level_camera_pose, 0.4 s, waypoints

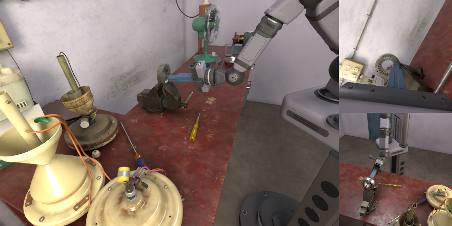R -10 311 764, -87 17 46, 30 93 22, 0. Camera 468, -3 54 84, 100 6 0
R498578441413517546530593522000

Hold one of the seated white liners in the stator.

R496578441412517545529593522000
